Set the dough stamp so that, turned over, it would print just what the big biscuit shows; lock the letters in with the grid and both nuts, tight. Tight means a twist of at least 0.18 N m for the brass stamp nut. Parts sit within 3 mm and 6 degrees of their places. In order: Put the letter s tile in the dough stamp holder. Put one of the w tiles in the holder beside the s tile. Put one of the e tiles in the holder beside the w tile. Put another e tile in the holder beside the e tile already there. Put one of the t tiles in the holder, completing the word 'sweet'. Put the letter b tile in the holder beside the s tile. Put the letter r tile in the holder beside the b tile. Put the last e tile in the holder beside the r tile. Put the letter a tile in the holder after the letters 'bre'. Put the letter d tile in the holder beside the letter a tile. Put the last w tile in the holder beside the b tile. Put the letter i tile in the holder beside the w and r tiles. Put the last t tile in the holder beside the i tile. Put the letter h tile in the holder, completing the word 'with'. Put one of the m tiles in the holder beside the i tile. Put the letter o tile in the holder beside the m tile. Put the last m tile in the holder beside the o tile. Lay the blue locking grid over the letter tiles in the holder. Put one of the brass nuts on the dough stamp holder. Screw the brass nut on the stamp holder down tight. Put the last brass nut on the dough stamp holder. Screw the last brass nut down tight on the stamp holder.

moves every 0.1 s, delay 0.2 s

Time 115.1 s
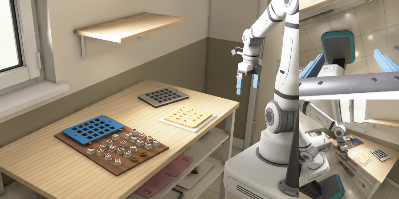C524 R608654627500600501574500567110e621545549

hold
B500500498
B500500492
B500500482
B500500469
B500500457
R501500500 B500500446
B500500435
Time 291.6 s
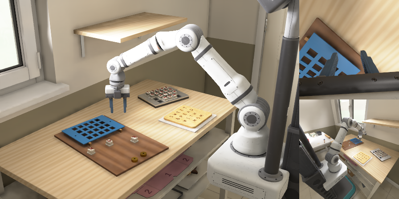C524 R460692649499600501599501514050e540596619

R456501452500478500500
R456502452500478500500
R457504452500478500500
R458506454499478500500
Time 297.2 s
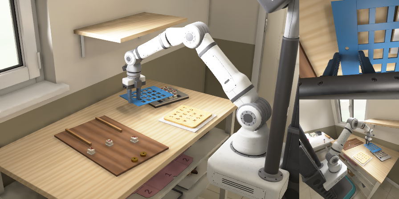C524 R486693691499600501579500561041e553595639

R532506543500502500500
R528508537501502500500
R522510529
R514508518501501499500
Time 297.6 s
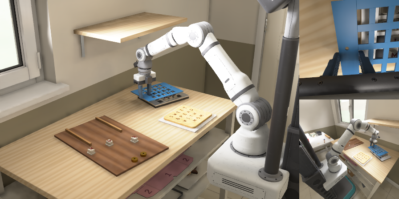C524 R499695709499600500581501559041e558598648

R508505511
hold
R501500501
hold
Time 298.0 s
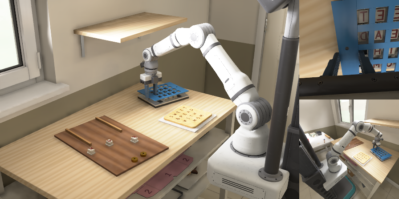C524 R504698716499600501582500558041e559600652

hold
R500501500
R501503499501500499500
R501504499502500499500
R500504499502500498500
R500504500
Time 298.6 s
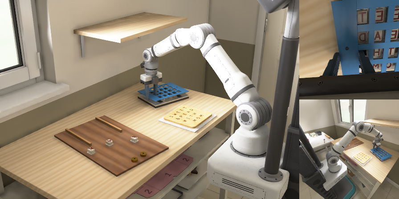C524 R504699716500600501582500558041e559600651

R500504500501500499500
R500504500
R500503500
R500504500
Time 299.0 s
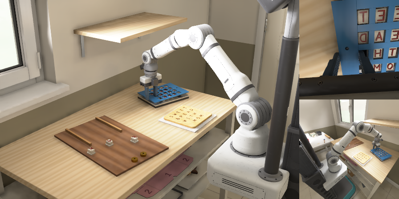C524 R504701716501600503582498558041e558601652

R500504500
R500503500500500501500
R500502500499500501500
R501502500499500501500
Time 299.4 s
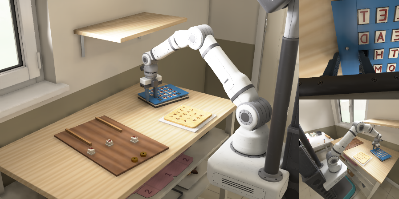C524 R504703716501600503582498558041e558601652

R501502500499500501500
hold
hold
hold
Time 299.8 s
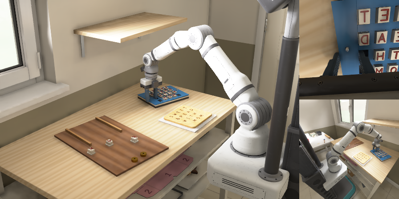C524 R504704716499600501582501558041e558602653

R500500500500500500510
R500500500500500500507
hold
hold
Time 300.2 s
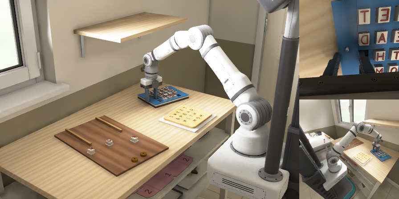C524 R504704716499600501582501558048e558602653

R500496500
R500489500
R500484500
R500484500
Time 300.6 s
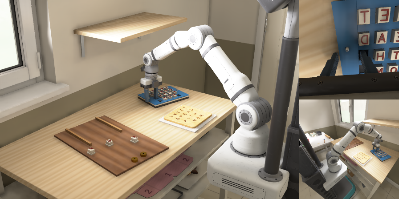C524 R504702716499600501582500558048e558601653

R500488500
hold
hold
hold
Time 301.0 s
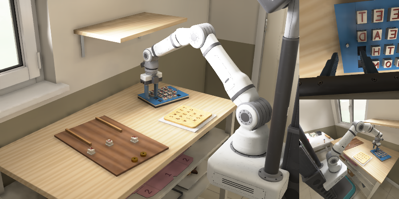C524 R504697716499600501582500558048e559599651

R500496489500497500486
R499492477500493500500
R498488461500488500500
R498490451500485500500
R497492441500483500500
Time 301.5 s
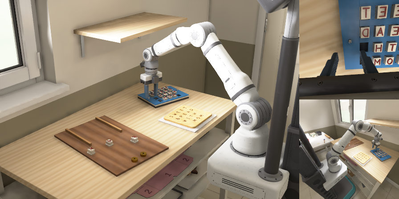C524 R504696710499600501578500563040e560594646

R497494435500481500500
R496497433500480500500
R497499433499480500500
R497500434499481500500
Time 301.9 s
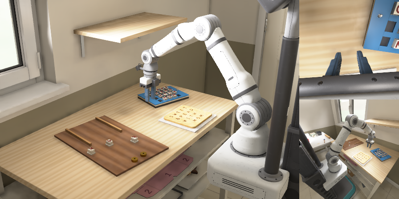C524 R502693686498600501560500580034e563584631

R497499434499481500500
R497499433500480500500
R496500433500480500500
R496500433500480499500
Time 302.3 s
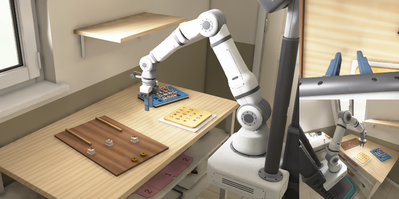C524 R501693658498600501536500593034e566578618

R496500434499481499500
R496500434499481500500
R496500434499480500500
R496501433499480500500
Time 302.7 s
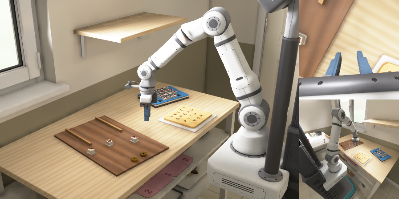C524 R499693631499600501509499600034e567574606

R496502433499480500500
R496504433500481500500
R496506435500481500500
R496509444499483500500
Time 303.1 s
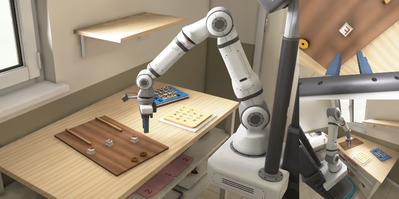C524 R497693604499600500480499598034e567574596

R497510455499487500500
R498508471499492500500
R498506483500495500500
R499503493
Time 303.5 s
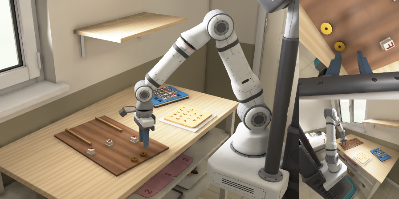C524 R496697582499600500460499592034e564575589

hold
R500499500499500500500
hold
hold
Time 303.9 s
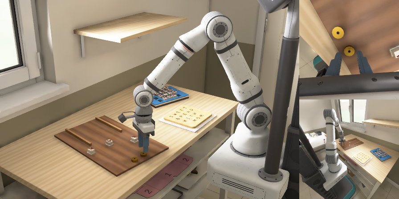C524 R496698579499600500457499590034e563576588

R499505500
R499510500
R500514500
R501514500
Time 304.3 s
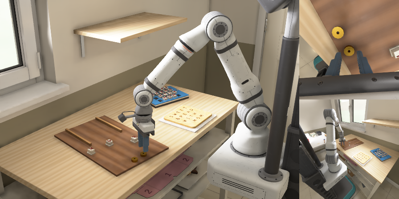C524 R495699580499600500457500590034e562576588

R501512500
R500508500
R500504500
hold
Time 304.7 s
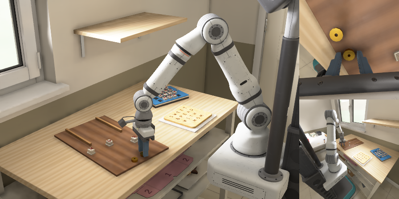C524 R495704580499600500457500590034e559578587

hold
hold
R500500500500500500466
hold
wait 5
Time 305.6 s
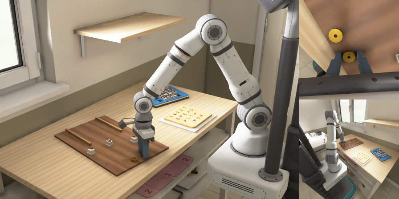C524 R495705580499600500457500590034e558578587

hold
R500496500
R500491500
R500485500
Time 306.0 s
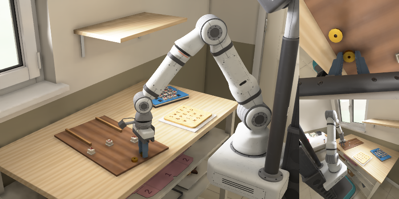C524 R495705580499600500457500590026e559578587

R500481500
R500482506500498500500
R501488515500496500500
R501492528500492500500
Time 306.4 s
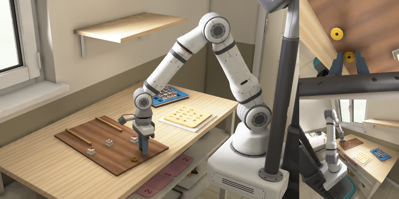C524 R495699580499600500457500590026e563576588

R501493540500488500500
R502493551501484500500
R502493558501482500500
R502494561501481500500
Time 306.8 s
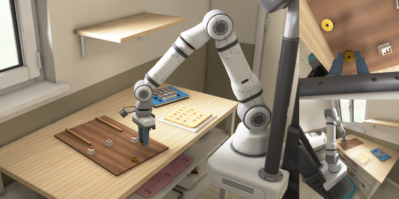C524 R496696592499600499445500584026e566574594

R502495562500481500500
R502496562500481500500
R502496562501481500500
R502496562501481500500
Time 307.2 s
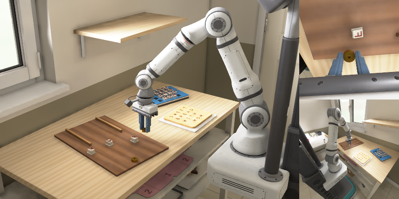C524 R497693617498600499425499566026e567574604

R501496563501481500500
R501497563501481500500
R501497562501481500500
R502496562501481500500
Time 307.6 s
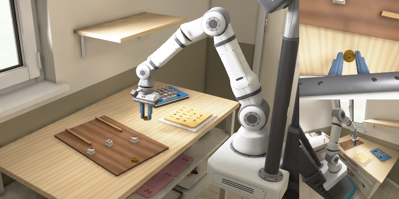C524 R498692643499600499410499544026e566577614

R502496563501481500500
R502496562501481500500
R502497562501481500500
R501497562501481500500
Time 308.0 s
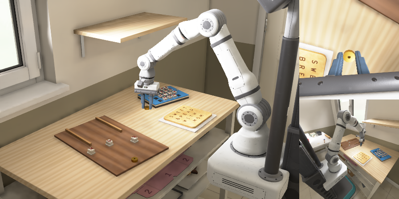C524 R499690668499600500402499519026e563581626

R502497562500481500500
R502498562500481500500
R502499562501481500500
R502501557501483500500
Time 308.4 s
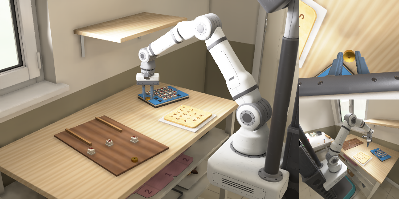C524 R500689693499600500400499492026e561589639

R501502547501485500500
R501502534501489500500
R501501521501493500500
R500501510
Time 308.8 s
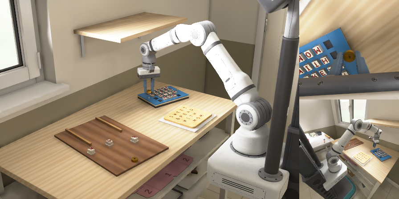C524 R501690715499600500405499469026e559599650

R500500503
R500500500500500500500
hold
hold
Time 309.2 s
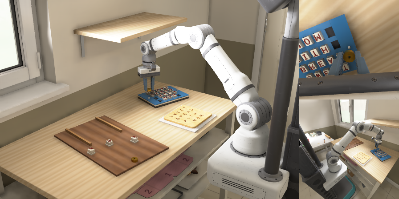C524 R501690719499600501406500465026e558601652

R500506500
R500513500
R500518500
R500517500
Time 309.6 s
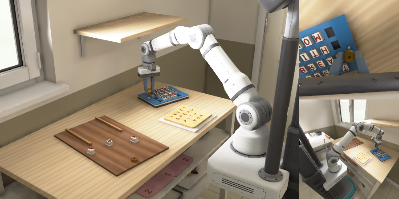C524 R501693719499600501406500465026e558601653

R500514500
R500510500
R500507499
R500505499
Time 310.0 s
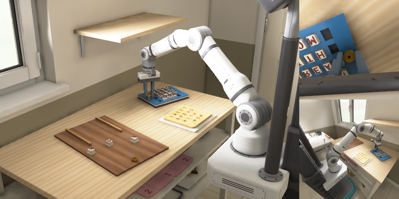C524 R501699719499600501406500465026e557604654

R500506500
R500505500
R500503500
R500501500
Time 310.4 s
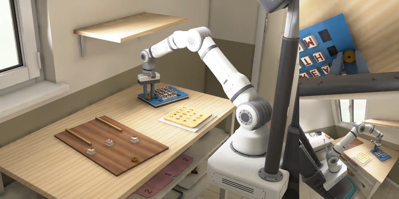C524 R501701719499600501406499465026e556604654

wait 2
R500501500500510500500
R500501500501521500500
R500501500501535500500
R500501500501545500500
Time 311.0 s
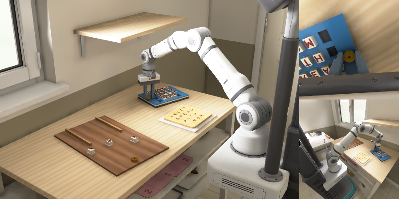C524 R501701719499600501404499474026e556604654

R500501500500554500500
R500501500500559500500
R500501500500562499500
R500501500501563499500
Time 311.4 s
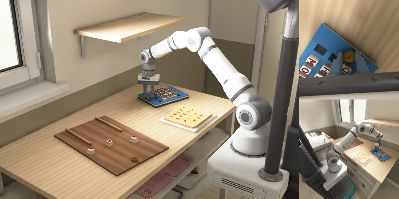C524 R501701719500600501407499537026e556604654

R500501500501563499500
R500501500500562500500
R500501500501562500500
R500501500501562500500
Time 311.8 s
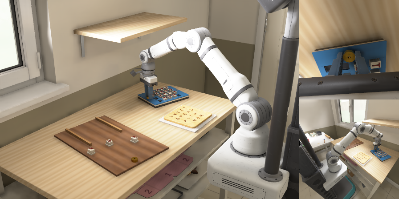C524 R501701719501600501470500595026e556605655

R500501500501562500500
R500501500501560500500
R500501500500547500500
R500501500500531499500
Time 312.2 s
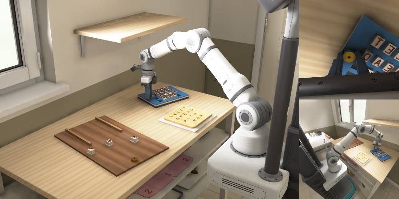C524 R501701719501600500553500585026e556606655

R500501500500522499500
R500501500501521500500
R500500500501521500500
R500500500501523500500
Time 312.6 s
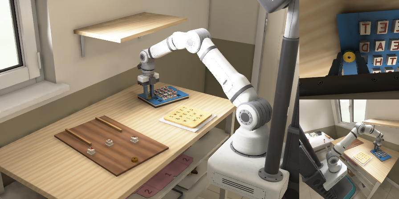C524 R501701719501600499585500553026e556606655

R500500500500536499500
R500500500500551499500
R500500500500560499500
R500500500501561499500
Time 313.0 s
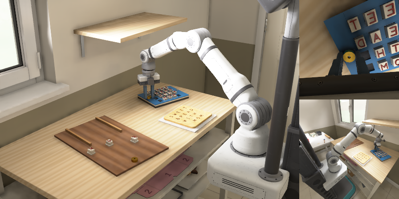C524 R501701719500600498599500513026e556606655

R500500500501553499500
R500500500501542499500
R500500500500528500500
R500500500500517500500
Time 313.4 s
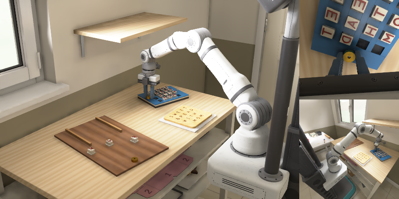C524 R501701719499600499579500439026e556605655

hold
hold
hold
R500500500500500500510
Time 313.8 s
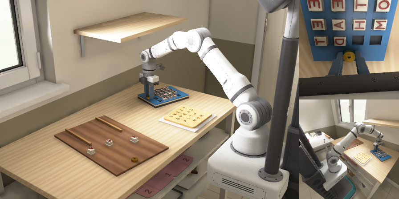C524 R501701719499600499565500424026e556605655

R500500500500500500507
hold
hold
R500498500500495500500
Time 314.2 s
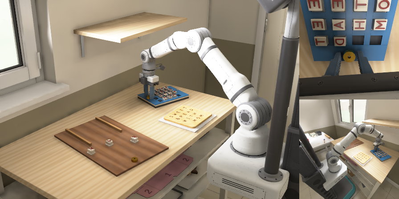C524 R501701719499600499565500424036e556605655

R500493500500486500500
R500491499500475500500
R500494499500466500500
R500498500499457500500
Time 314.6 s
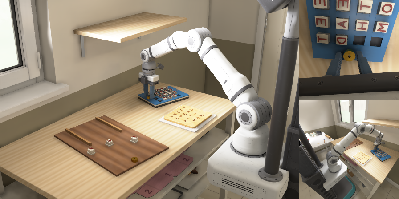C524 R501699719499600499578500437033e557605655

R500500500499448500500
R500500500499442500500
R500500499500440500500
R500500500500441500500
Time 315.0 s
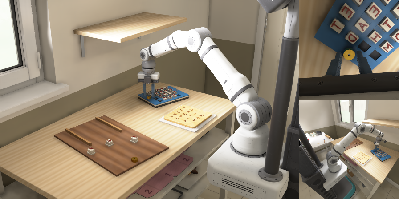C524 R501699719501600499600499501033e556605655

R501500500499441500500
R501500500499440500500
R500500500499440500500
R500499500500440500500
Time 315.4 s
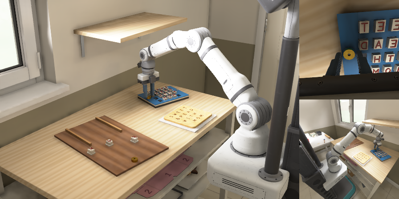C524 R501699719501600499566499575033e556605655

R500499500500441500500
R500500500499441500500
R500500500499440500500
R500500500499440501500
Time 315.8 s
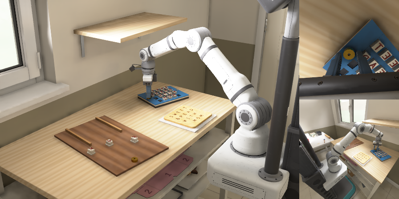C524 R501699719502600501489499599033e556604654

R500499500500440501500
R500499500500441500500
R500500500500441500500
R500500500499446500500
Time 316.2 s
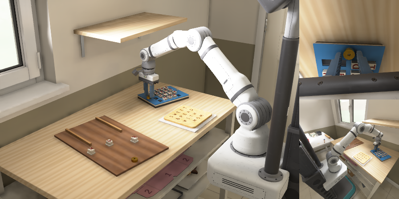C524 R501699719500600502419499558033e556604654

R500500500499456500500
R500502500500466500500
R500507500500474500500
R500507500500483500500
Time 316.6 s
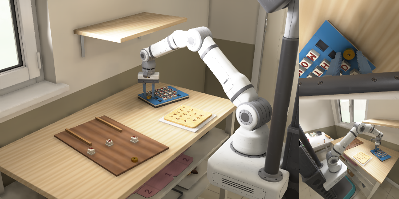C524 R501699719500600501400500497033e556604654

R500505500
R500501500500498500500
hold
hold
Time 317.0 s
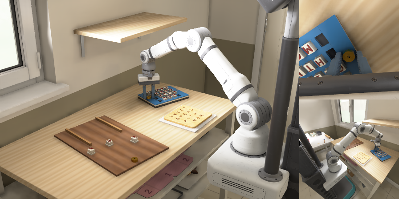C524 R501701719500600501402500482033e556605654

R501500499500501500467
hold
R500499500
hold
